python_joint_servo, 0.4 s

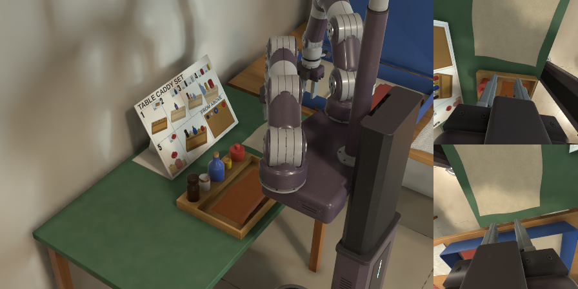R joints 45 33 27 98 -1 22 -131, 326 -455 974, -1 1 -100, 100 -5 -1, 38. L joints -56 59 7 70 -1 45 -37, 346 -234 977, 0 2 -100, -100 6 0, 38. Torso joints 833. Base. Camera -555 1329 2293, 46 -63 -62, -81 -59 -1
right.servo_j([0.781, 0.579, 0.475, 1.705, -0.009, 0.390, -2.293])
right.gripper.move(0.038)
left.servo_j([-0.979, 1.033, 0.118, 1.218, -0.011, 0.783, -0.640])
left.gripper.move(0.038)
torso.move(0.833)
base.move(0.000, 0.000, 0.000)

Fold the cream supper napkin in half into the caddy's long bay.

right.servo_j([0.805, 0.614, 0.450, 1.650, -0.011, 0.428, -2.315])
right.gripper.move(0.041)
left.servo_j([-0.983, 1.100, 0.080, 1.122, 0.001, 0.843, -0.644])
left.gripper.move(0.041)
